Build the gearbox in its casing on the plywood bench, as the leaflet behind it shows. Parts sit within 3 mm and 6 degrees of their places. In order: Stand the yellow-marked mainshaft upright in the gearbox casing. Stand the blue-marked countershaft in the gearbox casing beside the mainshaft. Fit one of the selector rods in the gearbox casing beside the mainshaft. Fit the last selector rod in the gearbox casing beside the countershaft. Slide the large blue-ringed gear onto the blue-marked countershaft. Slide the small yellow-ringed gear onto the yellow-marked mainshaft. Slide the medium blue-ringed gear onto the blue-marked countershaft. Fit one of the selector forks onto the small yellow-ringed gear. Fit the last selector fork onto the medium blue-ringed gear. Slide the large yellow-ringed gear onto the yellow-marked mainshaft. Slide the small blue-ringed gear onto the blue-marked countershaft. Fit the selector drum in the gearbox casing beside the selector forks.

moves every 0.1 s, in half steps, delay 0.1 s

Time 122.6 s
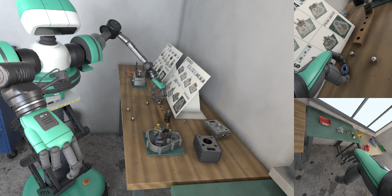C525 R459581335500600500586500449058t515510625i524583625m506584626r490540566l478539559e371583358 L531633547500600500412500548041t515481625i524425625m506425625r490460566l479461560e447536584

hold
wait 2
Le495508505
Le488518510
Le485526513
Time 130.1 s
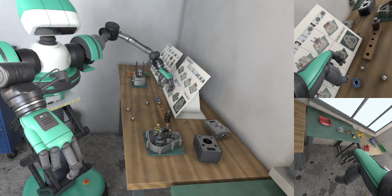C525 R459581335500600500586500449058t515510625i524583625m506584626r490540566l478539559e371583358 L536618543500600500412500548041t515482624i524425625m506426625r490460566l479461559e443539586

L459546528
L476528517
hold
L498502502
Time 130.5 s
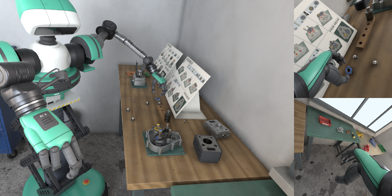C525 R459581335500600500586500449058t515510625i524583625m506584626r490540566l478539559e371583358 L530625547500600500412500548041t515482624i524425625m506426625r490460566l479461559e440538586

hold
hold
L502516498500502500500
L507532497
L504540499
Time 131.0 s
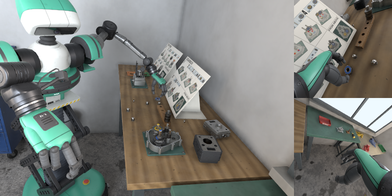C525 R459581335500600500586500449058t515510625i524583625m506584626r490540566l478539559e371583358 L531629546500600500413500548041t515482624i524425625m506426625r490460566l479461559e442540586

L502538500
L500524500
hold
hold
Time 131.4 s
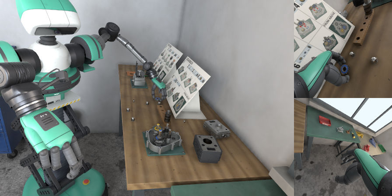C525 R459581335500600500586500449058t515510625i524583625m506584626r490540566l478539559e371583358 L531633547500600500412500548041t515482624i524425625m506426625r490460566l479461559e444541586

hold
Lt500495500i500504500m500505500
hold
Lt500495500i500504500m500505500
Lt500496500i500504500m500505500
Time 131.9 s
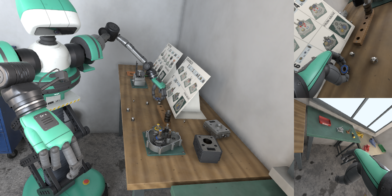C525 R459581335500600500586500449058t515510625i524583625m506584626r490540566l478539559e371583358 L531633547500600500412500548032t515477624i524430625m506430626r490460566l479461559e444541586

Lt500496500i500504500m500505500
Lt500501500i500504500m500500499
Lt500496499i500501500m500502499
Lt501489498i499503499m500505498r500500498l500500498
Lt501483496i499505499m500508498r500500497
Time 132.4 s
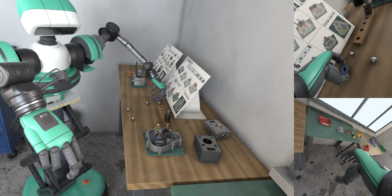C525 R459581335500600500586500449058t515510625i524583625m506584626r490540566l478539559e371583358 L531633547500600500412500548030t515476624i524432625m506432625r490460565l479461559e444541586

Ll501500497
L500488500i499507498m500508497r500500497
L500470498m500509497r500500497l501500498
L512450490i499508498l500500498
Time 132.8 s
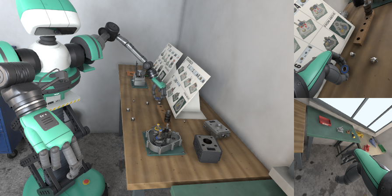C525 R459581335500600500586500449058t515510625i524583625m506584626r490540566l478539559e371583358 L531631547500600500412500548028t515475624i524432625m506432625r491460561l480461556e443540586

L532434476t501484496r500500497l500500498
L548426465l500500498
L560424457t501483496m499509497r500499497l500499498
L565422454l500499498
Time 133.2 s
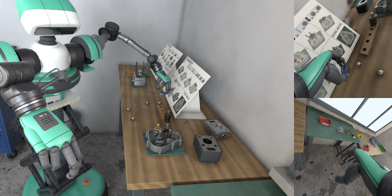C525 R459581335500600500586500449058t515510625i524583625m506584626r490540566l478539559e371583358 L542614539500600500413500548028t515475624i524432625m506432625r491460558l479460553e447541585

L565420452r499499498
L563420454
L563420454r499499499l500499499
L555430444
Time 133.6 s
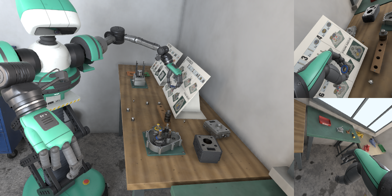C525 R459581335500600500586500449058t515510625i524583625m506584626r490540566l478539559e371583358 L554599530500600500413500548028t515475624i524432625m506432625r490459557l479459552e459547582

L538444428
L512468413r500498499
L484494403
L466512397
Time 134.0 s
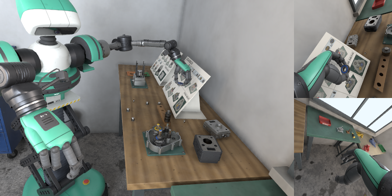C525 R459581335500600500586500449058t515510625i524583625m506584626r490540566l478539559e371583358 L556592510500600500412500548028t515475624i524432625m506432625r490457556l478459551e470557576

L461518396
L461520396500498500500
L463518396
L463518396
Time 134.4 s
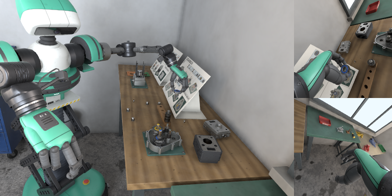C525 R459581335500600500586500449058t515510625i524583625m506584626r490540566l478539559e371583358 L549596491500600500412500547028t515475624i524432625m506432625r490457556l478459551e478567569

L463518396e543546442
L461518396
L461516396
L461518396
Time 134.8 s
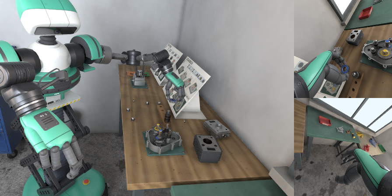C525 R459581335500600500586500449058t515510625i524583625m506584626r490540566l478539559e371583358 L541600469500600500412500547028t515475624i524432625m506432625r490457556l478459551e487577555

L463518396
L462520398
L462518398
L462518400
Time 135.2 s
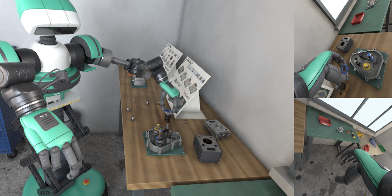C525 R459581335500600500586500449058t515510625i524583625m506584626r490540566l478539559e371583358 L533604447500600500412500548028t515475624i524432625m506432625r490457556l478459551e493584537

L463516402
L468516418e509508428
L478516440
L487510467
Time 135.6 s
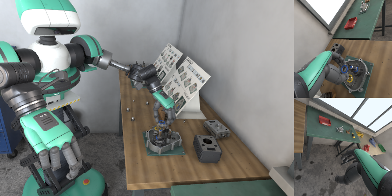C525 R459581335500600500586500449058t515510625i524583625m506584626r490540566l478539559e371583358 L527608429500600500412500547028t515475624i524432625m506432625r490457556l478459551e495587521

L495504487
hold
hold
hold
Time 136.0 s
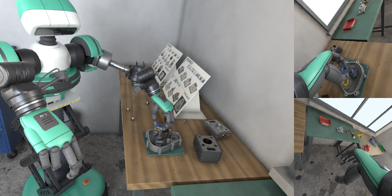C525 R459581335500600500586500449058t515510625i524583625m506584626r490540566l478539559e371583358 L526608427500600500412500548028t515475624i524432625m506432625r490457556l478459551e495587520

L500506500
L500512500498500498500
L502516502
L500516502
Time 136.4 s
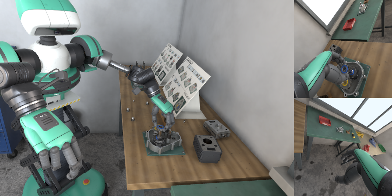C525 R459581335500600500586500449058t515510625i524583625m506584626r490540566l478539559e371583358 L527611428501600499412501548028t515475624i524432625m506432625r490457556l478459551e494588521

L500522500
L500528500
L500530500
L500528500
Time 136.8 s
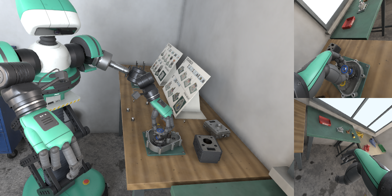C525 R459581335500600500586500449058t515510625i524583625m506584626r490540566l478539559e371583358 L527616427501600499412501548028t515475624i524432625m506432625r490457556l478459551e494590522

L500522500
L500514502
L500506502
hold
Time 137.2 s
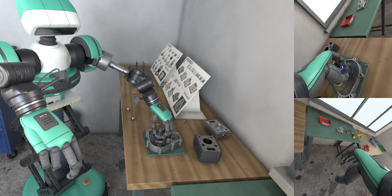C525 R459581335500600500586500449058t515510625i524583625m506584626r490540566l478539559e371583358 L527620427501600499412501548028t515475624i524432625m506432625r490457556l478459551e493591522

hold
L500500500t500491498i499504499m500504499
Lt500501500i500501500m500501500
Li500499500m500499500
Lt500501500i500498500m500498500
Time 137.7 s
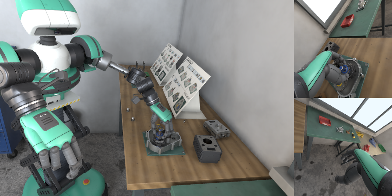C525 R459581335500600500586500449058t515510625i524583625m506584626r490540566l478539559e371583358 L527620427501600499412501548031t515477624i524431625m506431626r490457556l478459551e493591522

Lt500501500i500497500m500497500
Lt500502500
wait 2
L500488500
L500468500
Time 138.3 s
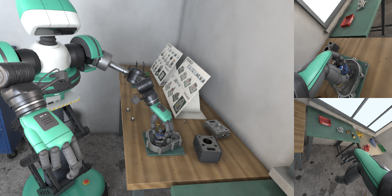C525 R459581335500600500586500449058t515510625i524583625m506584626r490540566l478539559e371583358 L527620427501600499412501548035t515479624i524428625m506429626r490457556l478459551e493591522

L500448502t500501500i500499500m500498500
L501436506502504500500r500501502l501502503
L508440528502512500500r500502506l500502505
L519458565500520500500r500502504e502474568
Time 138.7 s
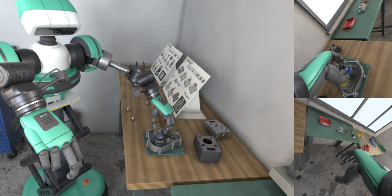C525 R459581335500600500586500449058t515510625i524583625m506584626r490540566l478539559e371583358 L527609428501600500413501550037t515479624i524427625m506427626r490458557l479460553e495587522

L527478596500524500500r500501506e491476600
L531492607500526502500r500501505l501500502e481478610
L532502609500526502500e471478610
L533510607500526502500m501500500r500500502l501500502e466470605
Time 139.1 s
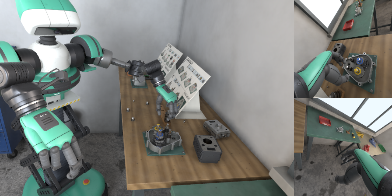C525 R459581335500600500586500449058t515510625i524583625m506584626r490540566l478539559e371583358 L533605448501600500423501564038t515480624i524427625m506427626r490460564l478461557e491582545

L530514602500526500500r500500501l500500502
L528522600502524500500r500500501
L524524583502520500500
L518526559500516502500
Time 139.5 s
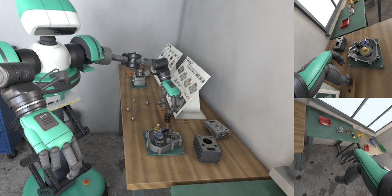C525 R459581335500600500586500449058t515510625i524583625m506584626r490540566l478539559e371583358 L539608469501600501436500577038t515480624i524427625m507427626r490460566l478461559e483575562

L510522533500510502500
L503510513500504500500
hold
hold
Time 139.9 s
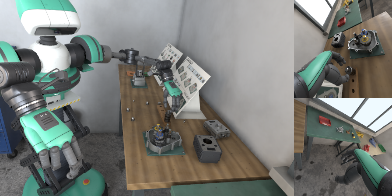C525 R459581335500600500586500449058t515510625i524583625m506584626r490540566l478539559e371583358 L541612475500600500441500581038t515480624i524427625m507427626r490460566l478461559e481573565

hold
L500518498
L498534498
L498542498500500502500
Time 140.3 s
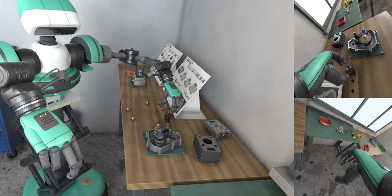C525 R459581335500600500586500449058t515510625i524583625m506584626r490540566l478539559e371583358 L540615475500600500441500581038t515480624i524427625m507427626r490460566l478461559e481574565

L498536500
L500524500
hold
hold
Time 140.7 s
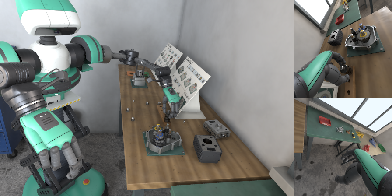C525 R459581335500600500586500449058t515510625i524583625m506584626r490540566l478539559e371583358 L540621475499600500441500581037t515480624i524427625m507427626r490460566l478461559e481575565

Lt500497500i500503500m500503500
Lt500495500i500505500m500506500
Lt500495500i500505500
Lt500495500i500505500m500506500
Lt500499500i500505500m500506500
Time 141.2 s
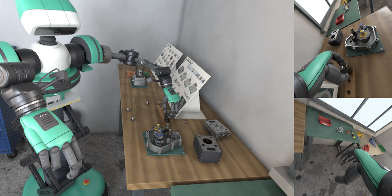C525 R459581335500600500586500449058t515510625i524583625m506584626r490540566l478539559e371583358 L540621475499600500441500581028t515475625i524432626m507432626r490460566l478461559e481575565

Lt500496499i499502499m500503499
Lt501485496i499506498m499506497r500500498l501500499
Lt503474492i498510497m499510495r500500497l501500497
L498496500t503473491i498512497m499512495
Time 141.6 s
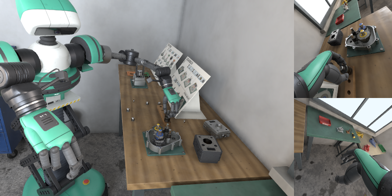C525 R459581335500600500586500449058t515510625i524583625m506584626r490540566l478539559e371583358 L540621475499600500441500581025t515474624i524434625m506434625r490460564l479461558e481575565

L498478500t503473491i498513496m500513495r500500497l501500497
L501456496i498514496r500500497
L503442478500502500500l500499498
L504440452500504500500r500500497l500500498
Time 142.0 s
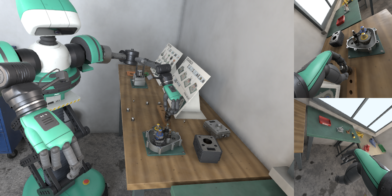C525 R459581335500600500586500449058t515510625i524583625m506584626r490540566l478539559e371583358 L541612472499600500442499581024t515473624i524434625m507434625r490460561l479460554e482575563

L507448420500504500500
L511456400500504500500r500499497l500499498
L511464390500506500500
L508472391500506498500
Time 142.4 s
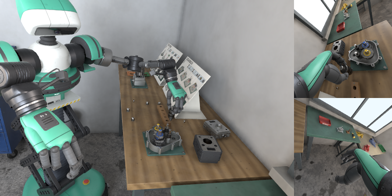C525 R459581335500600500586500449058t515510625i524583625m506584626r490540566l478539559e371583358 L543605454499600500444499583024t515473624i524434625m507434625r490459558l479460552e491582544

L508502406500504498500r500499498l500499499
L506536424500504498500
L505550448e502514462
L502544470498502500500t502474491r499498499e499510484
